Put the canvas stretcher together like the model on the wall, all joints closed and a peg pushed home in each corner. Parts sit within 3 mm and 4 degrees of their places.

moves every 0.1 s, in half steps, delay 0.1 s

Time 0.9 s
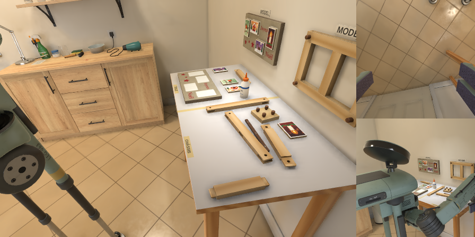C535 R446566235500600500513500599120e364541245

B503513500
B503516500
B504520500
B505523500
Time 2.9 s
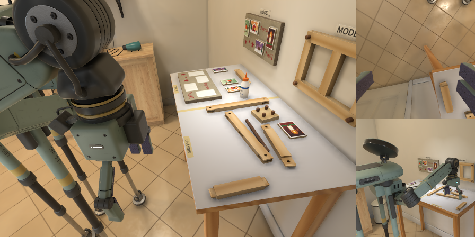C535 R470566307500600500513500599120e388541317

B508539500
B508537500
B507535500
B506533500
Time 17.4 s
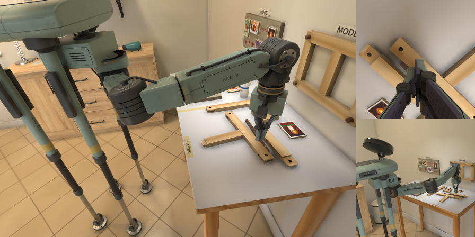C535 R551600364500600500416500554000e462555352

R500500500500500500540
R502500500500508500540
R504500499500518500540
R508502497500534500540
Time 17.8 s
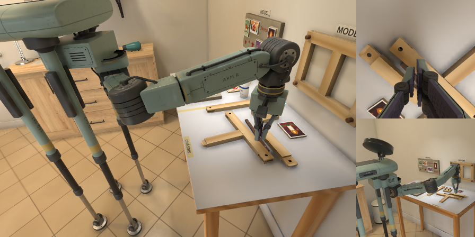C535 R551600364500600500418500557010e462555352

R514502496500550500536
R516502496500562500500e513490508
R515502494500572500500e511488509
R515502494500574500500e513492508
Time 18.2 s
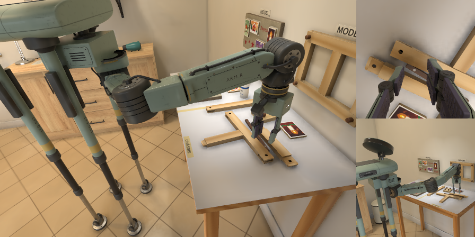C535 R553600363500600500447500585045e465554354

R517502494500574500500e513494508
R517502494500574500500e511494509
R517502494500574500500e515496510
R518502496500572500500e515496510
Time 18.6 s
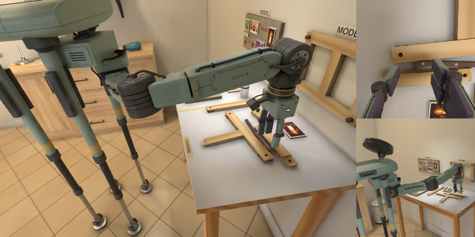C535 R557601361500600500502500600050e468553356

R518502496500572500500e513494510
R515502494500574500500e511496509
R515502494500576500500e515494510
R517502494500576500500
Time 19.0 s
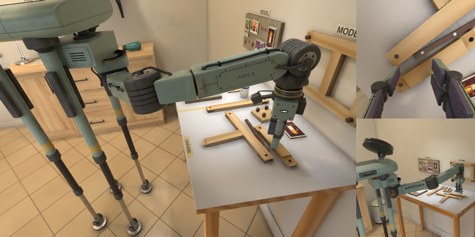C535 R561601360500600500555500583050e472551358

R517502494500574500500
R515506494500570500500
R515508494500566500500e509500509
R512514496500552500500e509498507
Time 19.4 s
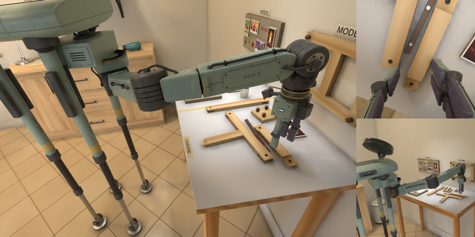C535 R564602358500600500591500542050e475552361

R508522499500536500500
R504524499500520500500
R502520498
R500510500500502500500
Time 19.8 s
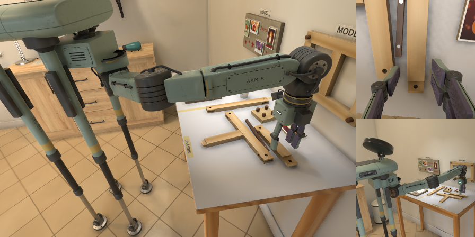C535 R566606358500600500598500520050e476553361

R500504500
hold
hold
R500502500500500500492
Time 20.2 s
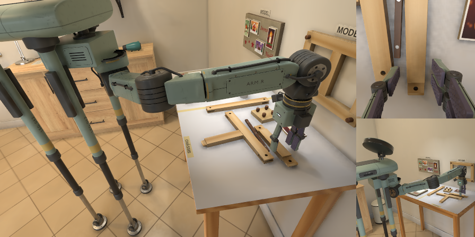C535 R566607358500600501598500519050e476554361

R500504500
R500506500
R500508500
R500514500
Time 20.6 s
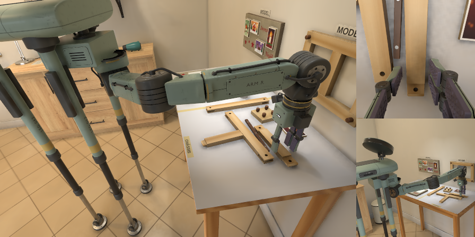C535 R566609358500600500598500519042e476554361

R500518500
R500520500
R500516498
R500508498
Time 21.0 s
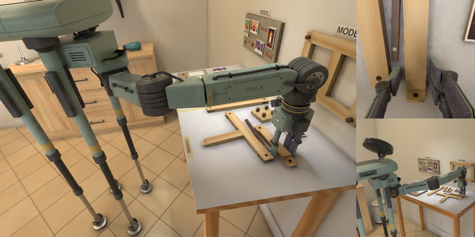C535 R566612358500600501598500519042e476556360

R500502500
hold
hold
R500500500500500498460
R500500500500500498460
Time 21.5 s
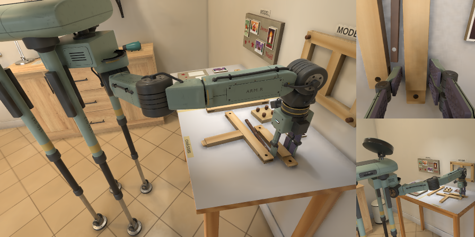C535 R566613358500600500598500519042e476557360

R500500500500500500460
R500500500500500502464
hold
hold
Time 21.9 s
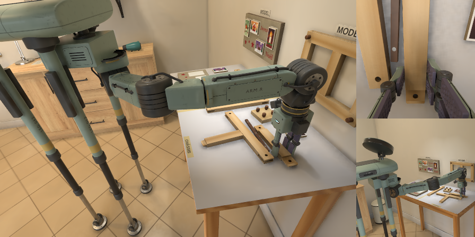C535 R566613358500600500598500519031e476557360

hold
hold
hold
hold
R500492500
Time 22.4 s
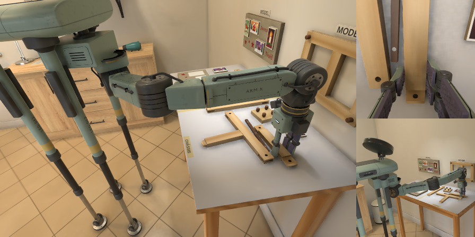C535 R566613358500600500598500519031e476557360

R500480500500498500500
R498462500500496500500
R492452497500490500500e492472503
R481456494500474500500e481472496
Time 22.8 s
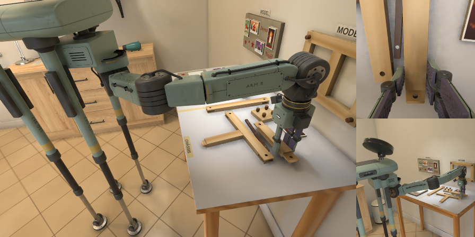C535 R565605358500600500597500523031e475553360

R471470492500458500500
R458484487500444500500
R449494485500432500500
R448500485500428500500e446500471
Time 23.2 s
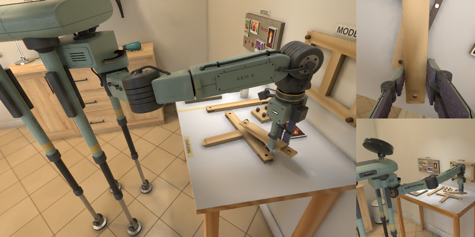C535 R557601355501600500580500560031e467551356

R446502485500426500500e448502473
R446500485500426502500e450504476
R448500485500426502500e449506479
R448498485500428500500e451506480
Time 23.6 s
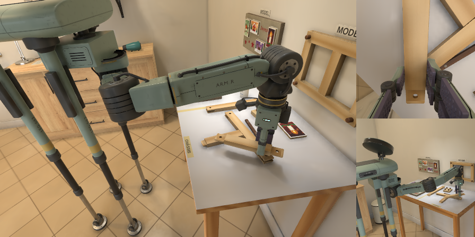C535 R545601352501600500535500594031e455552350

R448500485500428500500e453508482
R452508486500434502500e455514484
R458514489500444502500e464514487
R473524492500462502500e472518490
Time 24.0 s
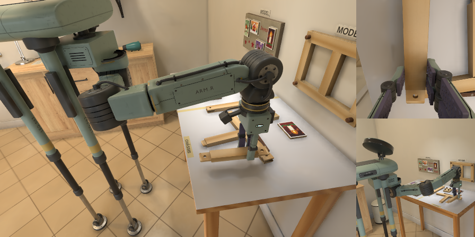C535 R534603349500600500487500599031e444555346

R485530496500478500500e483520492
R494528499500490500500e491516495
R498520498e498508498
hold
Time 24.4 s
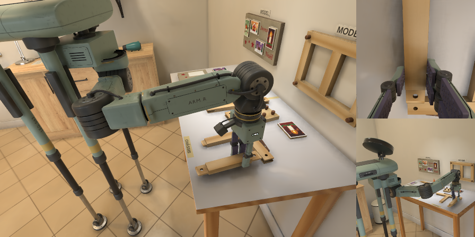C535 R532609349500600500477500597031e442558345

R500502500
R500498500500500500500
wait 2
R502504502
R502508502
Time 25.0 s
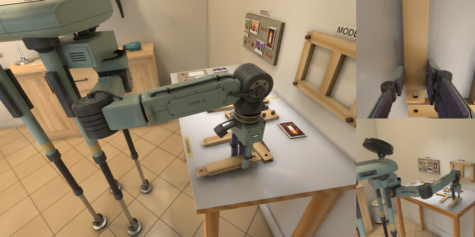C535 R532609349500600500477500597031e442558345

R504514501
R506518503
R508516503
R512510502500498500500
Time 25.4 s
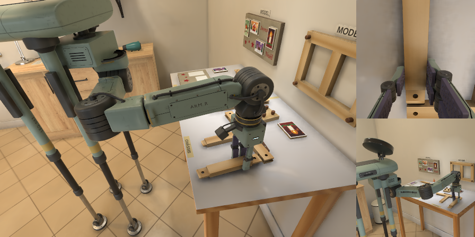C535 R533612349500600500477500597031e443560345

R515504504
R519502506
R523502505
R525502505
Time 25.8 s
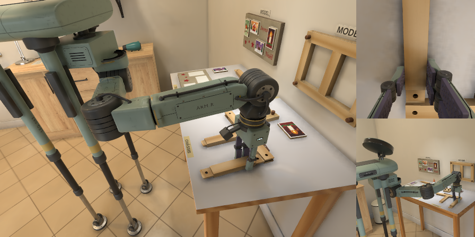C535 R537613350499600500476500597031e448560346

R523502505
R521502505
R515502504e513492504
R510502503e508494503
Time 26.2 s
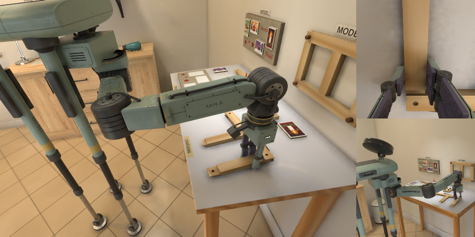C535 R542613351499600500476500597031e452560347

hold
hold
hold
R500502500500500498511
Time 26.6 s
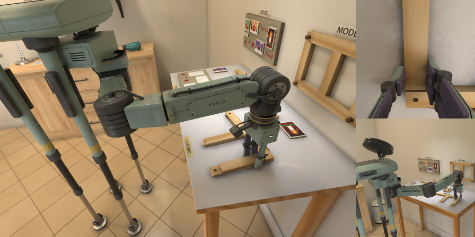C535 R543613351500600500476500597031e453560348

hold
hold
hold
hold
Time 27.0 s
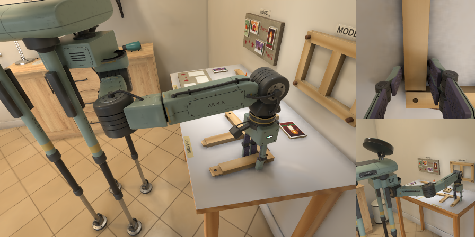C535 R543613351500600500476500597042e452560347

hold
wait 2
R500490500
R500478502
R497464508
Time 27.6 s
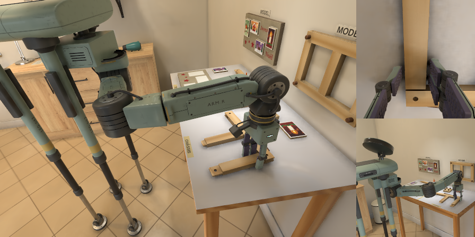C535 R543611351501600500476500597042e452559348

R495458521
R488464548e494476503
R484474577500500502508e494480503
R477486602e496484503
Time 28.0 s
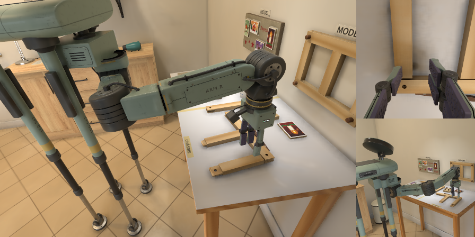C535 R540603364500600500476500597043e452555348

R473494617e503488504
R474498623e511488507
R478500622e522486511
R489500625e537486517
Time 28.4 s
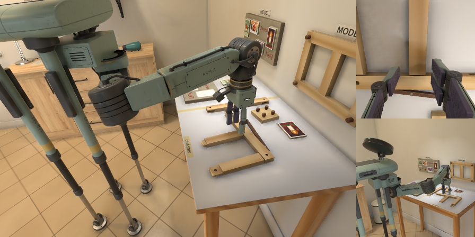C535 R535602388500600499476501597050e454551350

R497500626e552490523
R505500628e565490532
R511500626502502500500e572486541
R515498625502508500500e575484548
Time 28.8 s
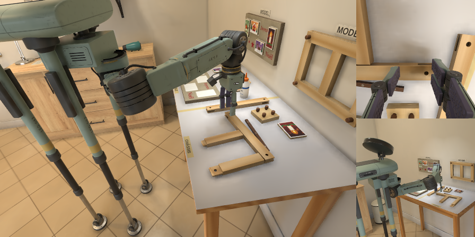C535 R536602415500600499477501597050e467548357

R518498619502518500500e574484555
R524500616504534501500e573482563
R529500609504550501500e568480568
R534498606504564499500e568492570
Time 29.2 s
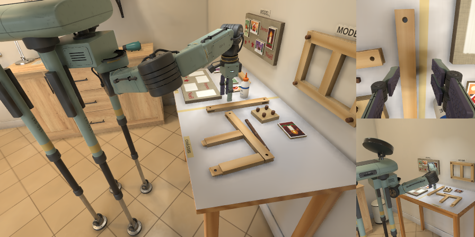C535 R541602441500600501501499600050e484544371

R536498604504570497500e568512570
R540500602504572497500
R546502603504574497500
R554500600504576497500
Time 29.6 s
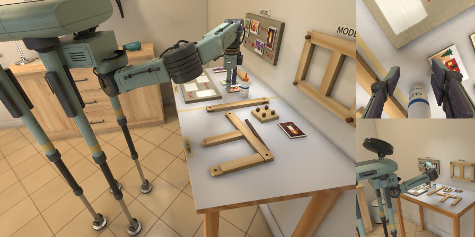C535 R550602463501600502552497585050e498544388

R562498601504576497500e546490599
R569498596504572497500e541490608
R573500593501574496500
R572504587501570496500
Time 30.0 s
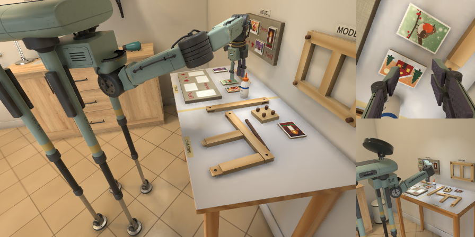C535 R564601485504600502590496544050e507543412

R567508582501564496500
R553516562501548496500
R538522541501534496500
R522522517499518496500
